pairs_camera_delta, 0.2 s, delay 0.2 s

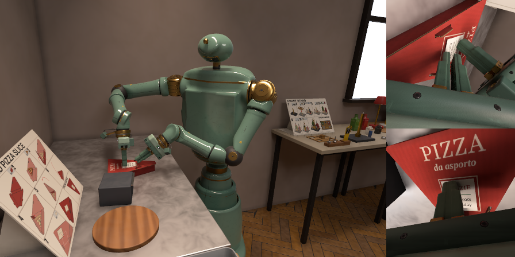R -310 159 1063, 5 100 2, -32 -1 95, 0. L -253 143 1086, -80 59 -11, -51 -76 -40, 5. Base. Camera 506, 3 -96 -27

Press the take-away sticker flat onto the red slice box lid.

R: position x=+18 y=-12 z=+3 rotation rx=+0.1 ry=+0.0 rz=+0.1 | L: position x=+29 y=-18 z=-29 rotation rx=+0.0 ry=+0.0 rz=+0.0 grip=+3 | base forward=+0 left=+0 turn_left=+0.0
